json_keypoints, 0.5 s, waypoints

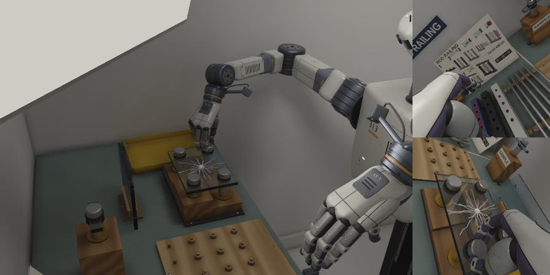R 462 -371 922, 0 -1 -100, 73 69 -1, 26, tips 16 26 124, 24 67 125, 7 68 125, -10 43 56, -22 42 51. L 459 306 1137, 0 0 -100, -100 0 0, 96, tips 15 12 123, 21 -106 124, 4 -106 125, -13 -107 122, -28 -104 102. Base. Camera 798 692 1596, -26 -83 -50, -96 30 0
{"right": {"points": [461.8, -369.6, 1042.3, 444.7, -386.7, 922.6, 478.3, -354.9, 922.1], "thumb": [16.4, 26.2, 124.1], "index": [24.1, 67.4, 125.3], "middle": [6.5, 67.6, 124.9], "ring": [-10.0, 43.0, 55.8], "little": [-21.8, 41.6, 50.9]}, "left": {"points": [458.6, 305.9, 1257.2, 400.7, 305.8, 1137.2, 516.7, 305.8, 1137.3], "thumb": [15.1, 12.0, 123.1], "index": [21.1, -105.7, 124.2], "middle": [4.0, -106.2, 125.3], "ring": [-12.5, -106.9, 121.5], "little": [-28.1, -104.4, 102.2]}, "base": [0.0, 0.0, 0.000]}

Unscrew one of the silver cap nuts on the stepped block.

{"right": {"points": [463.0, -369.8, 1042.5, 467.5, -385.4, 922.5, 458.1, -354.9, 922.4], "thumb": [16.4, 47.5, 117.7], "index": [22.5, 59.0, 123.0], "middle": [5.8, 58.2, 121.4], "ring": [-10.4, 42.4, 56.0], "little": [-21.5, 41.6, 50.9]}, "left": {"points": [459.7, 305.6, 1256.5, 401.7, 305.5, 1136.6, 517.7, 305.5, 1136.5]}, "base": [0.0, 0.4, 0.000]}
